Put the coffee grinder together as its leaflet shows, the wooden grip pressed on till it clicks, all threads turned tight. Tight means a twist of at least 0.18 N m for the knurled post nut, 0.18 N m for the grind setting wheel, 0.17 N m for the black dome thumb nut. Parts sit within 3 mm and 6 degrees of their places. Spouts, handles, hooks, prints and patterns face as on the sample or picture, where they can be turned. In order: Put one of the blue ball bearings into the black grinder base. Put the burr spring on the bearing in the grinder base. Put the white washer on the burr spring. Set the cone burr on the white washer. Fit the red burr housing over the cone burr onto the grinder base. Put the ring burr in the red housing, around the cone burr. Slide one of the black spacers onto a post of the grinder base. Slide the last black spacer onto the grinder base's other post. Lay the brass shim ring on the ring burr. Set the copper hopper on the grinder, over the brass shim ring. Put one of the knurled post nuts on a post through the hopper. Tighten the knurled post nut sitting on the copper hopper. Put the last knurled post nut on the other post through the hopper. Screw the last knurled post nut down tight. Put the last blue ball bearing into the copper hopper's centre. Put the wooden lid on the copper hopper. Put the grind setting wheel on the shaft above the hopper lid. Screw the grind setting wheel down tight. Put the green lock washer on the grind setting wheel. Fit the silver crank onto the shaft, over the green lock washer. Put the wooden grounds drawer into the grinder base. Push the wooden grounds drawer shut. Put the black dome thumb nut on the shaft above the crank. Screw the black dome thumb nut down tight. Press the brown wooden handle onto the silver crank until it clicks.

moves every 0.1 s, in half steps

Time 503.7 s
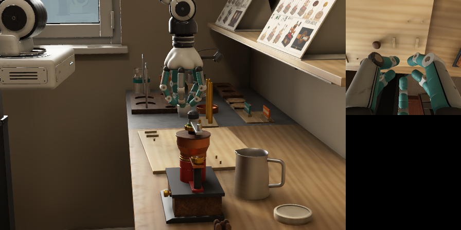C513 R507581636500600499432500426036t500474647i525492646m515521647r485521646l476492646e438444639

R492556596501474499500
R493556579501480499500
R497552559501486499500
R498542540503492500500
R497530521
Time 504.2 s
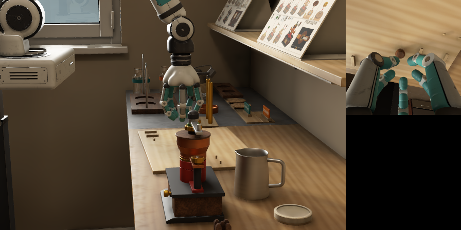C513 R506596656500600500446500416036t500474647i525492646m515521647r485521646l476492646e448450648

R497514508
hold
R499498499
hold
hold
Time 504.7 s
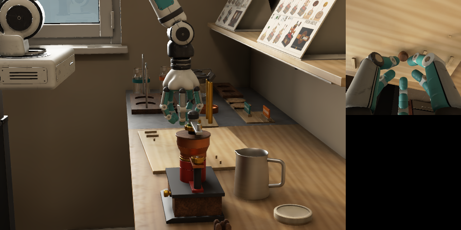C513 R506598657500600500446500416036t500474647i525492646m515521647r485521646l476492646e449451648

hold
R497498497
R497498494
hold
hold
hold
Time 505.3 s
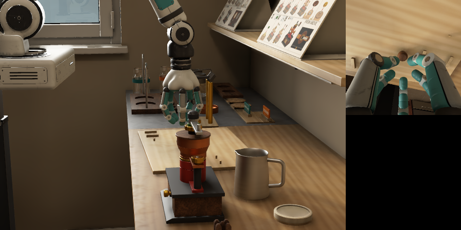C513 R506598657500600500446500416036t500474647i525492646m515521647r485521646l476492646e449451648

R499512501
R499526501500498500500
R499540501
R497550500
R497550500
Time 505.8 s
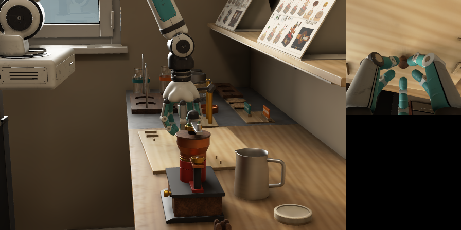C513 R506609657500600500447500415036t500474647i525492646m515521647r485521646l476492646e455456649

R497544500
R497530500
R499518499
hold
hold
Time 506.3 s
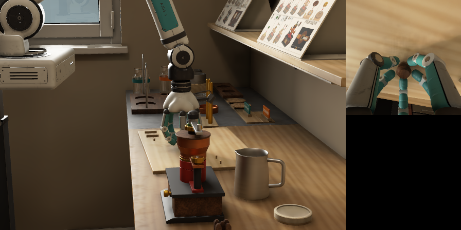C513 R506615658500600500447500415036t500474647i525492646m515521647r485521646l476492646e460461650

R499498499t500502500i499500500m499498500r500499500l501500500
Rt500506500i495501500m497495500r502496500l504501500
Ri492502500r505494500
Rt500506499i495501500m496495499r503497500l505501500
Rt500501499i495502500m499499499r503496500l505502500
Rt500502499i498501499m498498499r501499499l501500499
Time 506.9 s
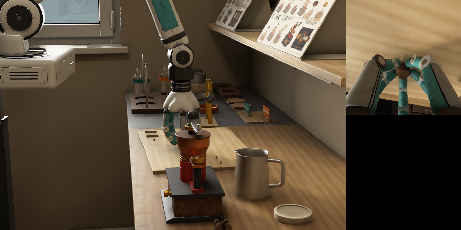C513 R506615658500600500447500415027t500479647i520493648m513517647r487517647l480493647e460461650

Rt500505498i494502497m496494497r504495497l505502497
Rt500508497i489504494m493490495r507491495l509503495
Rt500510496i487504493m492488493r508489494l512504494
hold
hold
R497480494
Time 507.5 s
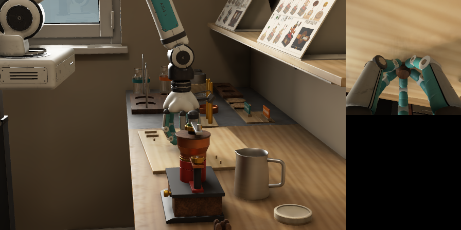C513 R506615658500600500447500415024t500480647i519494647m512516647r488516647l481494646e460461650

R498460486499498499500
R499440466499494499500
R502426445500492500500
R503418422501488501500
R502420407500484500500
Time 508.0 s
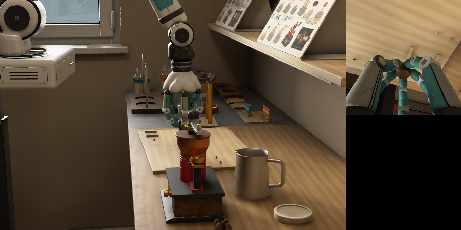C513 R507596643501600500454501411024t500480647i519494647m512516647r488516646l481494646e449451643

R504424397499480501500
R504430394499478501500
R506436393500476500500
R505438388499476501500
R505442386499474501500
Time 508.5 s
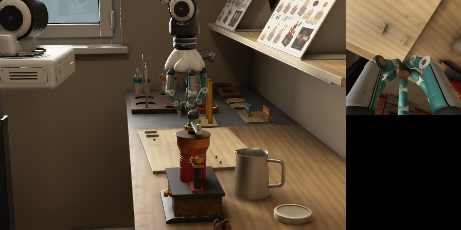C513 R508578614500600500474501403024t500480647i519494647m512516647r488516646l481494646e438444631

R505446386499474499500
R505448386499474499500
R505450386499472501500
R505456383499472501500
R504458381497472500500
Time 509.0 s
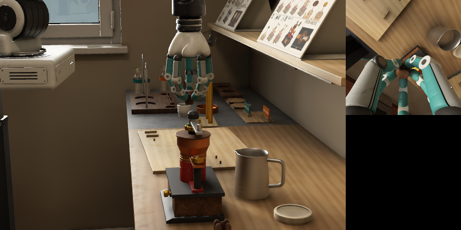C513 R510565582500600501500501400024t500480647i519494647m512516647r488516646l481494646e435444621

R504460381497474500500
R505464380499476501500
R507470379500476500500
R505476380499478499500
R504484381497482500500
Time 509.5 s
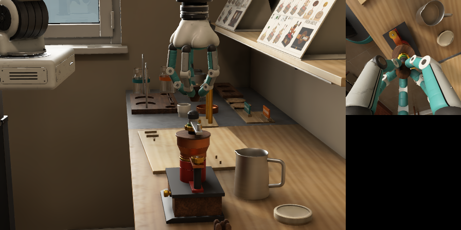C513 R511556548500600501523501403024t500480647i519494647m512516647r488516646l481494646e438451608

R503492387499484501500
R502506404500488500500
R501516424499492499500
R500522452
R500522479
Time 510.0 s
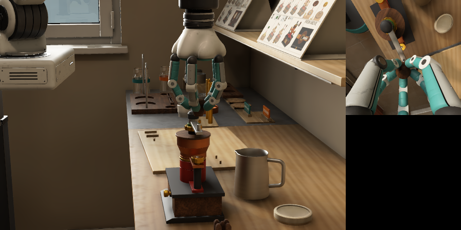C513 R512560527500600501531501405024t500480647i519494647m512516647r488516646l481494646e443462594

R499514493t500509495i488505493m494488493r508490493l510504494
hold
hold
hold
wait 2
R498496504
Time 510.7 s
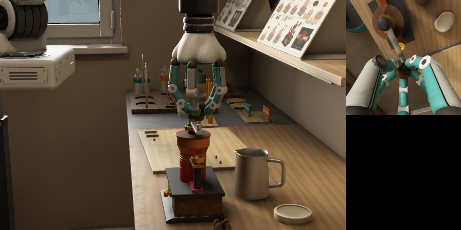C513 R512562526500600500530500405024t500480646i519494646m512516647r488516646l481494646e444464593

R498496507m493489494l510503496
hold
hold
hold
R496508501500498500500t500511494i486506492m491487492r509488492l512504493
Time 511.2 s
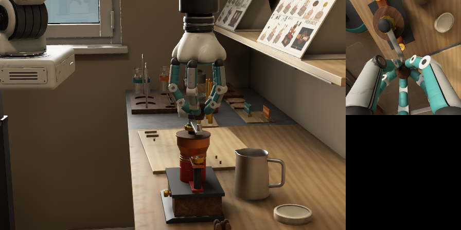C513 R512562527500600500531500405024t500480646i519494646m512516647r488517646l481494646e444463594

R496516501t500514492i481508488m488482488r512484488l518505489
R496516501t500515492i480508488r513483488
R496512501m488481487
R497506503
hold
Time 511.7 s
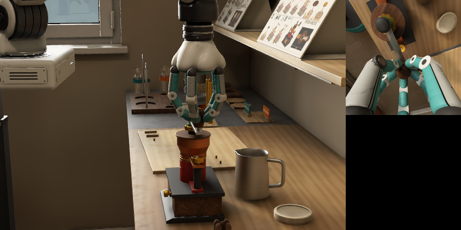C513 R512565527500600500531500405023t500481646i519494646m512516646r489516646l482494646e444464593

hold
hold
R497502503t500521487i471510479m482474479r518476480l526508482
R497506503t500525483i466512473m479470473r520472474l531510476
R497508503r521471474l532510476
R497510503i466512473m479470473
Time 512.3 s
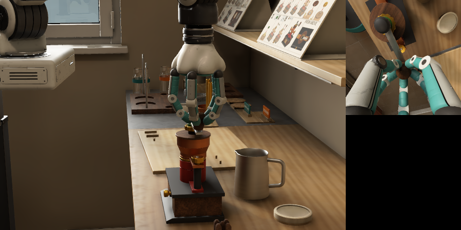C513 R512567527500600500531500405022t500482645i518494646m512516646r489516645l482495645e445465593

R497510503l531509477
R497510503
R497514503
R497518503
hold
R497516503i466511474m478470473r520471475l532510476
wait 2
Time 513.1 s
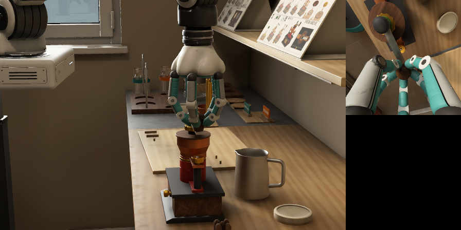C513 R512568527501600500531500405022t500482645i518494645m511516646r489516645l482495645e445465593

R497510503
R497504503
R497500503
R497496503
R497494503
hold
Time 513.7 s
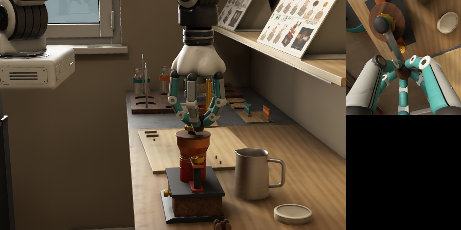C513 R512568527500600500531500405022t500482645i518494646m511516646r489516645l482495645e445465593

hold
Rt500513493i481506489m488483489r511484489l518505490
R497492503t500501500i499500500m500499500r500499500l501500500
R497492503t500499500i501500500m500501500r500501500l499500500
R497488503
R497476503t500500499m500500499r500500499l500500499
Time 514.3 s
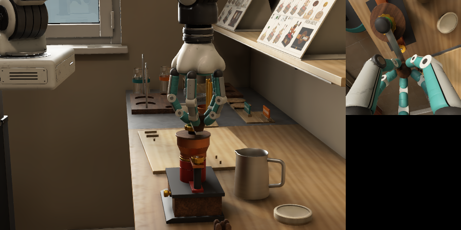C513 R512566527500600500531500405028t500480646i521493647m513519647r487519647l480494646e445465593

R496464501t500499499i500500499l500500499
R489462502500498500500t500497500i503499499m502501499r498502499l497499500
R477468504500494500500t500496501i504498500m502503500r498502500l496498501
R454480506500480500500t500496501i504499501m502503500r498502501
R433492509500466500500l498499501
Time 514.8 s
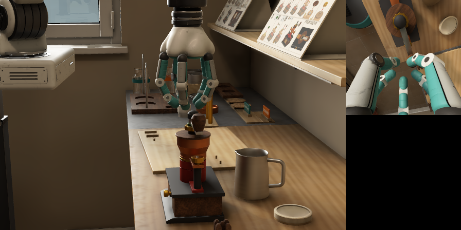C513 R505559527500600500542500409033t500476646i524492646m515521646r486520646l477493646e440459595

R420502510500452500500r499501501l498499501
R413506511499442501500t500499500
R412512509499440501500
R414516509500442500500
R427520509501452501500
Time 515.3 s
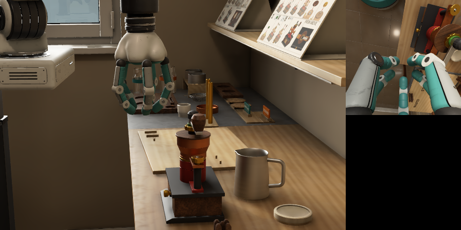C513 R482562530501600500582500442035t500474646i524492646m515521646r485521647l476492647e428450600

R440520508500464503500
R459516505499478501500
R474512504500490500500
R489506502
hold
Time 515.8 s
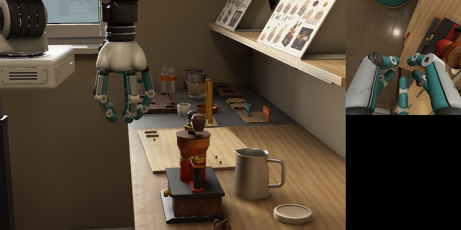C513 R474566531500600500589500455035t500474646i524492646m515521646r485521647l475492647e425448601

R499498501
hold
R499496501500502500500t500498500i502499500m501501500r498502500l498499500
R492494494500510500500t500494500i506498500m503504500r496505500l495498500
R484490488500518500500t500491500i509497500m505507500r495507500l492497500
R476484482500526500500t500492500i508497500m505507500r495507500l492498500
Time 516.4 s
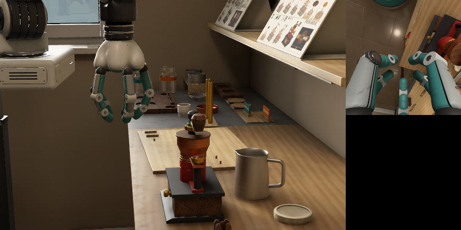C513 R473565529500600500586500448045t500469646i529491646m517524646r482525647l471490647e424448600

R476482479500530500500
R481486482500524500500
R488492489500516500500
R493496498
hold
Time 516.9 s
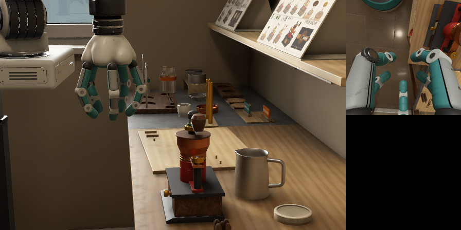C513 R468562525500600501575500433056t500464646i534489647m521529646r479529647l466489647e422448600

R499498501
hold
hold
hold
hold
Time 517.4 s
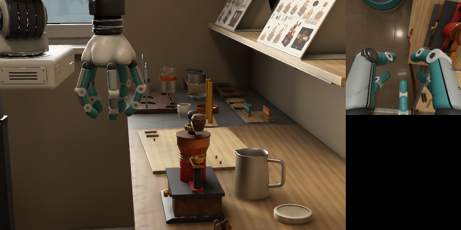C513 R468562525500600500575500434056t500464646i534489647m521529646r479529647l466489647e422448599

hold
hold
hold
hold
hold
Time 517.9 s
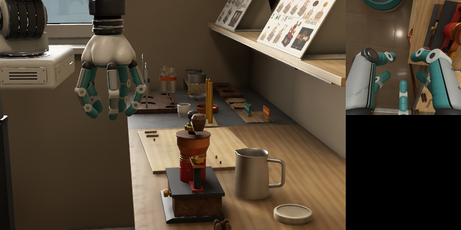C513 R468562525500600500575500434056t500464646i534489647m521529646r479529647l466489647e422448599

done
